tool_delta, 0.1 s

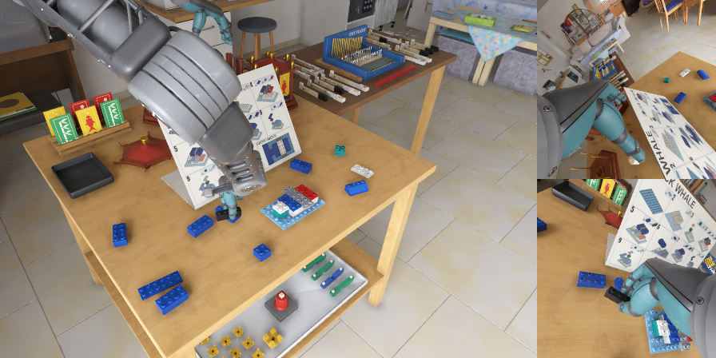R -93 676 720, -1 100 0, -33 0 94, 12, tips 15 33 125, 24 60 126, 6 61 126, -10 41 61. L -150 368 1029, 0 100 0, -76 0 -65, 96, tips 15 12 123, 21 -106 124, 4 -106 125, -13 -107 122. Base. Camera 747, 0 62 78, 100 0 0

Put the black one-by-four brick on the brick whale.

R457507497500499529488t501505499i500497499m500497499r500500500 L500500500 B500500500
